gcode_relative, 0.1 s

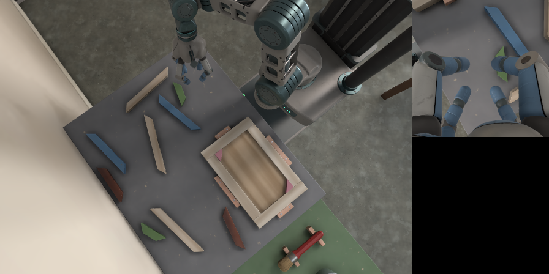R 403 -194 991, 15 31 -94, 35 -91 -24, 53, tips 0 -36 158, 36 0 158, 0 36 158, -36 0 158. Base. Camera 609 139 1878, -11 -14 -98, -79 61 0

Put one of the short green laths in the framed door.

G91 G1 X7.4 Y0.9 Z-0.3 A2.7 B-1.8 C-2.5 S52.6
